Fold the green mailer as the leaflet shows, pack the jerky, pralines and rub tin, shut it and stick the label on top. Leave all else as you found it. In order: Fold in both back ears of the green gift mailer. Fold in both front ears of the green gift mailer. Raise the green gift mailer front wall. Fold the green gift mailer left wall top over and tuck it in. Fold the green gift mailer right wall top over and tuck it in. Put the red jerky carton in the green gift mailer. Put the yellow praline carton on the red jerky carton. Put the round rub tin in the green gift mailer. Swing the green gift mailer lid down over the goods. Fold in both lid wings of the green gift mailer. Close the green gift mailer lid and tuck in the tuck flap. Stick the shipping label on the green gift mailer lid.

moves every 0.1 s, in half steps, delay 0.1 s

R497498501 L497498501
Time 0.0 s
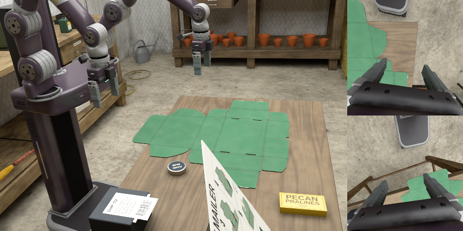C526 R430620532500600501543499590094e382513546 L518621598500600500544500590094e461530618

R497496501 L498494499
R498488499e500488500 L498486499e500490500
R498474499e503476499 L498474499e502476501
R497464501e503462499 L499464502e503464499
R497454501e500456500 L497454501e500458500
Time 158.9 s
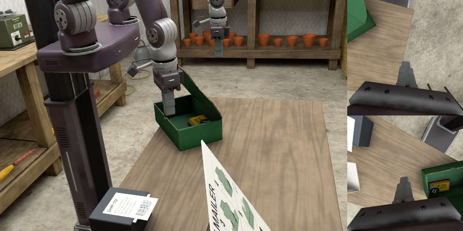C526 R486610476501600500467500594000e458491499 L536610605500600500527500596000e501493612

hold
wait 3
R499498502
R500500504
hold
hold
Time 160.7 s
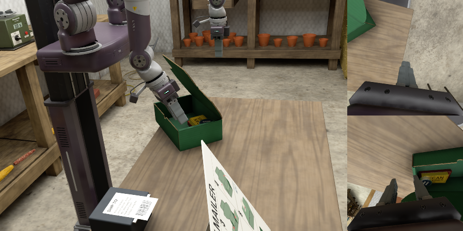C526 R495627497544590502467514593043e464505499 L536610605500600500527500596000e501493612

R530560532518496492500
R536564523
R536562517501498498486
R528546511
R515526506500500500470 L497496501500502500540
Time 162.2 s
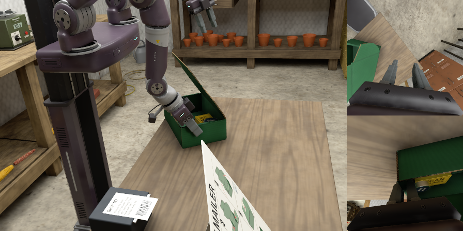C526 R508645510552585510480501598013e478526503 L526578596532595502588470536040e468470612

R530504549500544500500 L480496410511564483500
R531504551500542500500 L483498424509554484500
R526504549500536500500 L486500443505542487500
R519502540500528500500 L489500457504532491500
R509502525500516500500 L494500476501518496500
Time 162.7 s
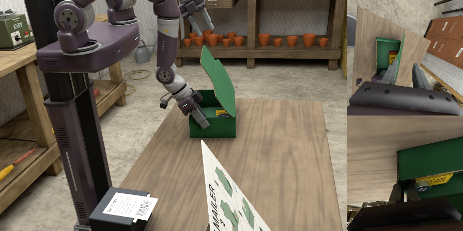C526 R515645521552585490518501598013e484526527 L522576576544589491588455486040e463470606

L497498490
L499498497500502500500
R501502503
hold
L501514503499500497500
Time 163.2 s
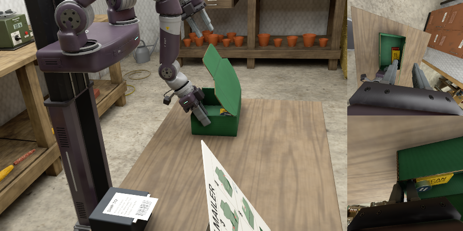C526 R516645524551585486525501597013e484526532 L522577572545588489586453478040e463470605

L506534502498498495500
L508548501499498493500
L514552497498500495500
L527562491497500497500
L533564492499500497482
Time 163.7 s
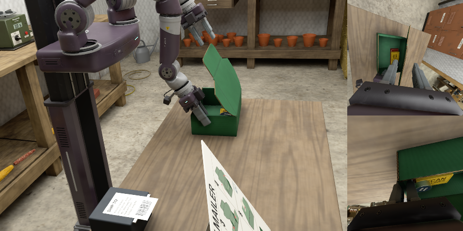C526 R516645524551585486525501597013e484526532 L524586572548587488584450479040e470474599

L526548493
L515526495
L504510500
hold
hold
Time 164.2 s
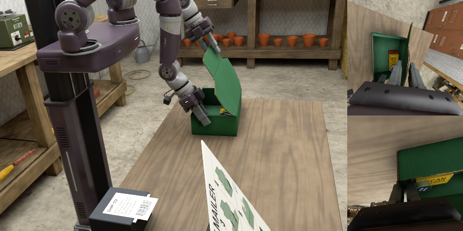C526 R516645524551585486525501597013e484526532 L529597571549586488584449479022e480483593

L500498500500500500478
hold
hold
hold
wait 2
L503496499499500497500e502502501
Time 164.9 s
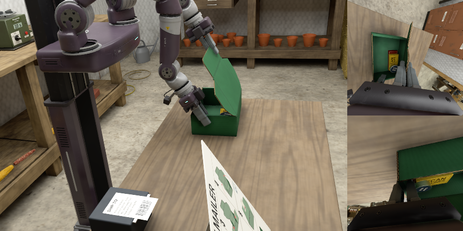C526 R516645524551585486525501597013e484526532 L530596571549586488584449479007e480483593

L512492496499500493500e503500499
L526486493496500488500e504504500
L541482489495500481500e508508497
L553482487493500475500e513512494
L557486486493500474500e521520491
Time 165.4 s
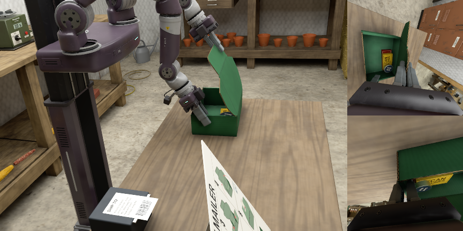C526 R517645524551585486525500597013e484526532 L536594569557581485578441480007e481483593

L555492486493498474500e523524486
L548498487494498476500e526528484
L536502491495498481500e523524486
L517504496e513516490
Le506508496
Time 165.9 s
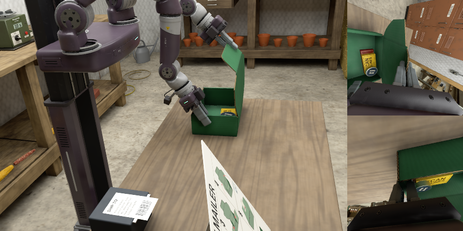C526 R517645524551585486525500597013e484526532 L548592566571568482566427483007e486488591

Le503504497
Le501504496
hold
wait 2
L498498499500500500500
hold
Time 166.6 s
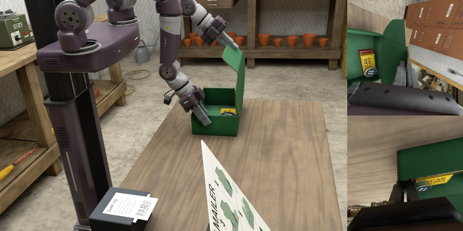C526 R517645524552585486525500597013e484526532 L548592566571568482566427483007e487489591

L500498500
hold
L498498499500500500500
hold
hold
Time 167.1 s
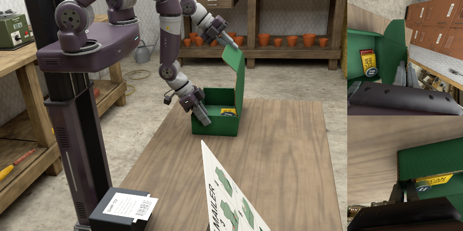C526 R517645524552585486525500597013e484526532 L548592566570569482567428483007e486488591

hold
L500500500499500497540
L500500500499500497540
L500500500500500500540
L497498501500500500540
L497498501498500499540
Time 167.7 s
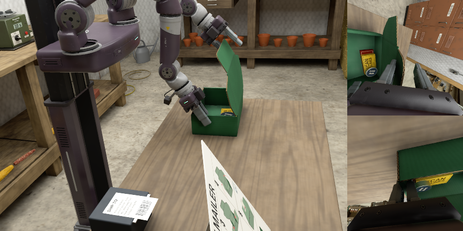C526 R517645524552585486525500597013e484526532 L548592566570569482567428483062e487488591

L497498501500500500517
hold
hold
L496500500
L486502503503498510500
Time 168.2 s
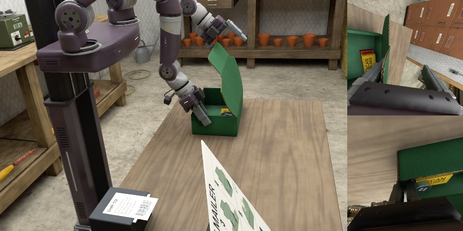C526 R517645524552585486525500597013e484526532 L548592566570569482567428483094e486488591

L475504507506498522500
L468504511507498531500
L466502510507500531500
L477500504504500521500
hold
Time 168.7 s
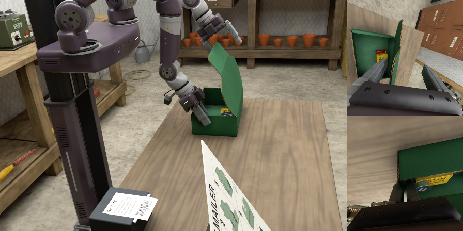C526 R517645524551585486525500597013e484526532 L541593568555582486580443480094e484485593

hold
hold
L516512498501502503500
L533524494500504504500
L530536495
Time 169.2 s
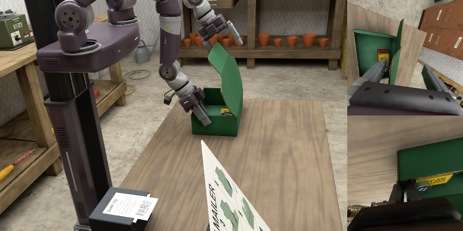C526 R517645524552585486525500597013e484526532 L543595567552584487582446479094e484485594

L516538498
L507540499
L505540498
L510544496
L517548494501500498500
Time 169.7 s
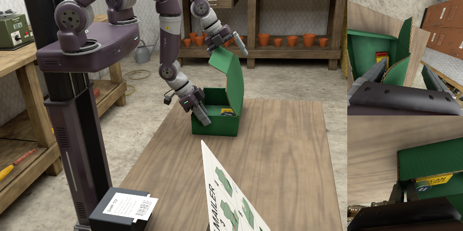C526 R517645524552585486525500597013e484526532 L547605567551585486582447479094e492493591

L520546493
L520542493
L520536493
L519530495
L512518496
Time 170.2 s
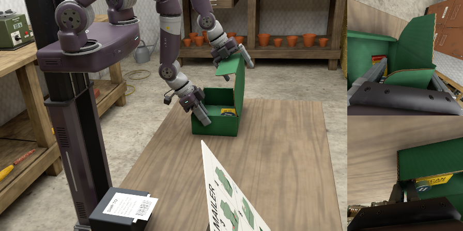C526 R517645524552584486525500597013e484526532 L552616565551585486582447478094e498503588

L507510499
L503504499
L500502500500500500500
L500500500
hold
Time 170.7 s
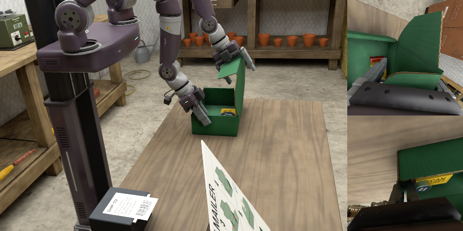C526 R517645524552584486525500597013e484526532 L554618565551585487582447478094e500506587

L498494499
L483470504
L467444508
L452424511
L443416514
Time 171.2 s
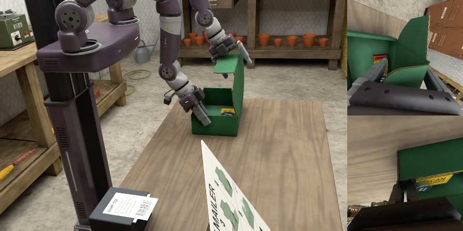C526 R517645524552585486525500597013e484526532 L549610566551585486582447478094e497500588

L438412516500500500500
R498502499500498500517 L437414518
L439422517
R497500501500498500527 L445436519501496503500
R490488503 L466458536496476509500
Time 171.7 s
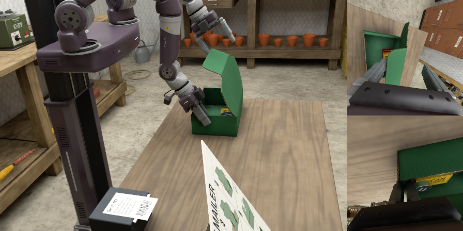C526 R517645524552585487525500597013e484526532 L534589570552584486582446479094e480481596

R481474505 L488478551491454518500
R477462508 L497490561489440522460
R472454510500500500500 L498492564487436521460
R466448510 L497494566487436523460
R465446495503500508500 L498500570486432524460
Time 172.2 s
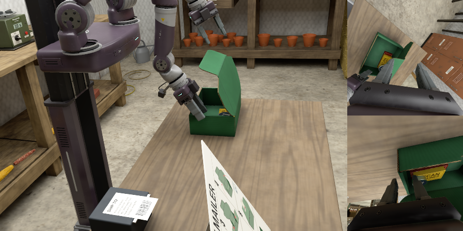C526 R511637526551585487525500597040e482520533 L532584584541591499589460522051e474475603

R468448461513496522500 L500510575484422528460
R474458446516496526500 L500512565488430525479
R483476461509498516500e490464451 L500506532494460515500e517506511
Re509490484
R494490487501500509460 L497508512498486506500
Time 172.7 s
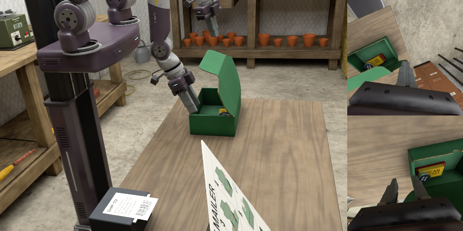C526 R506627519540592495523496597040e475505523 L532586598522597506572480567000e479475609

R489468459501502529500 L498530538491454516500
R486446432501504546500 L501554552486428524500
R493436437505502547500e486446466 L503570542485422526500e544528513
R498438456508500540500e495460474 L500576526487438521500e567558516
R500452474510500530500 L499570513493466512500
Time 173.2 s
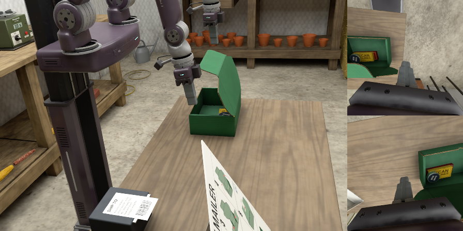C526 R504617508512599497524500597000e473495517 L532598606504600502534497594000e490482613

R500464485504500521500 L499556504
R496482494 L496540500
L496524500
L497512501
hold
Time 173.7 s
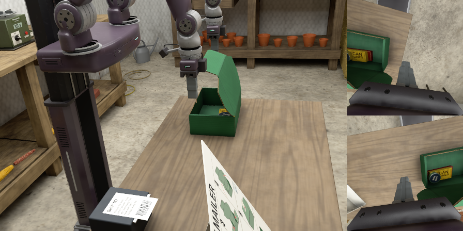C526 R505611505500600500524500597000e472491515 L532610607500600500525500597000e499491613

hold
hold
hold
R541510489500502500500 L534506486
R582518477 L572514471
R605512475500502500500 L593508462
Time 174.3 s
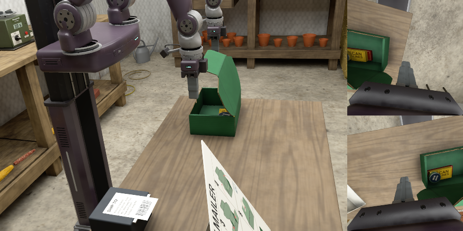C526 R508612504500600500525500597000e474493514 L535611606500600500525500597000e501493612

R602498483499502497500 L587494461
R565490498 L549488468498500499500
R525490512499500497500 L512490475
R498496516 L490496487
R490500515 L483500493
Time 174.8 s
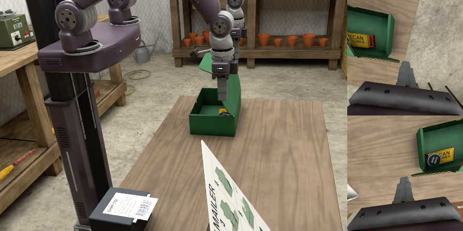C526 R528613502500600500526500597000e481503514 L552611598499600500525500597000e506502608

R486506514 L480506496
R484508513 L477508497
R478510517505500498500 L473510498495500502500
R474510522512500496500 L467510496488500502500
R474510526514500497500 L466510493486500503500
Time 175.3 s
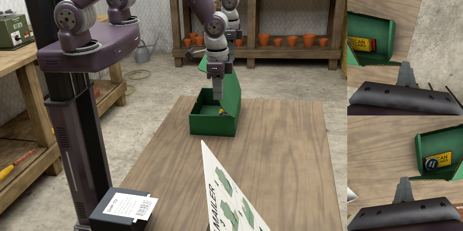C526 R524614505501600501526499597000e481501515 L547612597499600499525501597000e505500608

R476508527514500497500 L467508491485500505500
R484504517510500497500 L479504494
R493500508 L491500496
hold
hold
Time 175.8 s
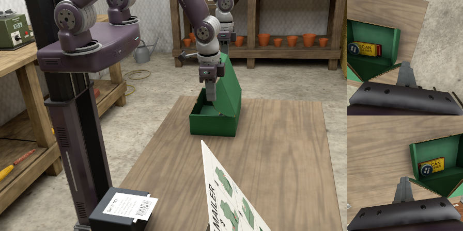C526 R520616509503600509526490596000e479500514 L541614596498600491525510596000e505499610

R489504517509500499500 L480504492493500501500
R480510535514500497500 L464508483488500504500
R477510542517500496500 L458510477485500505500
R482508545515500495500 L460510471486500503500
R488506545510500497500 L464510466490500503500
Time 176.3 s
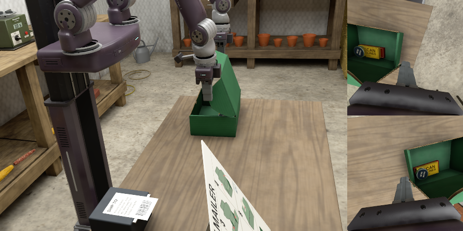C526 R517618515504599516525483595000e479500514 L536616593496599484525516595000e504499610

R494504543 L470506462
R500502539 L480502464
R503500529 L489498474
R502496494497500501500 L506496502503500499500
R501492455493500501500 L524492536507500499500
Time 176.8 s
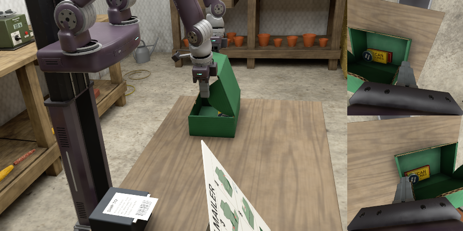C526 R516619525505598520525479595000e480500519 L530617584495598481525520595000e503499605

R503490432490500503500 L536490555510500497500
R506490427488500504500 L543490560512500496500
R509488430488500504500 L544488556512500496500
R511488440488500502500 L542488547510500497500
R507490462 L526490528
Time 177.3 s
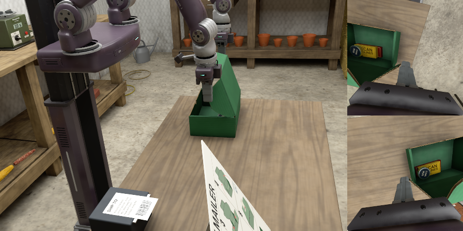C526 R517617510503599513525487596000e479501513 L539615596497599489525512596000e505499611

L506496511503500499500
L499498504
L497498501
hold
hold
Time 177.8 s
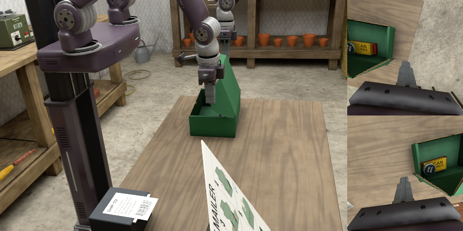C526 R519616505502599510525490596000e478501511 L542614600497600491525509596000e505499612

L498498499
L499498497
hold
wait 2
R527490487497506501500 L520490489500492500500
R554482479497512501500 L537484472502482501500
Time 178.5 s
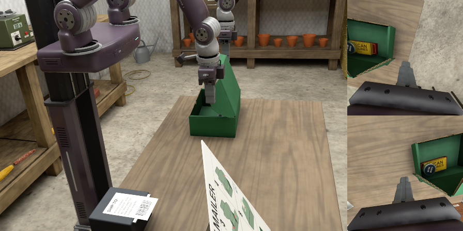C526 R519616505502599510525490596000e479501512 L543614600497600491525509596000e505500612

R556484501499518502500 L532486452502476501500
R540494533499522502500 L512496442500476500500
R521502556500516500500 L492502441500484500500
R508506561500508500500 L478506448500492500500
R497508551 L473508461
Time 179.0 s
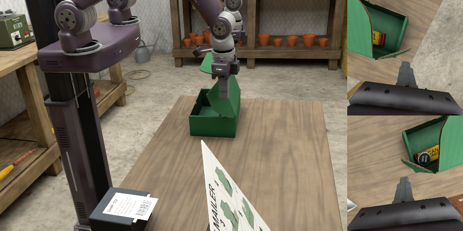C526 R530614509502600508539492592000e482504515 L548613588498600492508508599000e506502605

R493508534 L476508473
R496508526501500498500 L483508478
R496510526 L485510479
R482526529 L471524486
R465544529 L457542494
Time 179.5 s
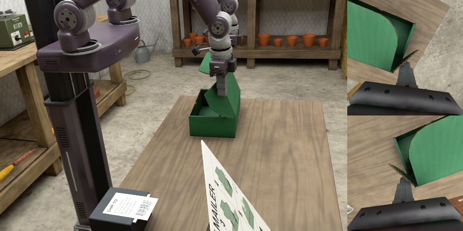C526 R529616517502600507540493591000e483504520 L543614581499600493507507599000e504502600

R463556528 L456556497
R502500501500500500510 L502500501500500500500
R509500499501500498505
hold
hold
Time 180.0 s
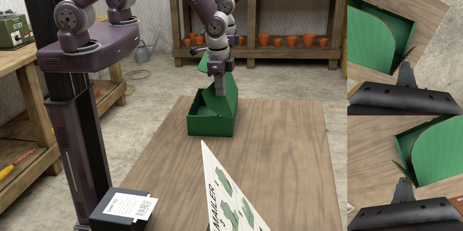C526 R528616517504600506539493592000e483503521 L542615582500600493508507599000e503502600

hold
R489498485504502501500 L502496516495498502500
R482500469507504503500 L507496531493498506500
R471510469508504501500 L498508538493498506500
R466518482506502500500 L483518532495500502500
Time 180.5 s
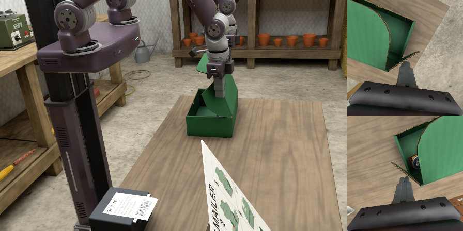C526 R527616514503600509540491591000e482503518 L543615585499600490507510599000e504502603

R472518506503500499500 L475518509
R483512526 L473512487
R491506533 L475506477
R494504530 L479504477
R497502529 L486504477
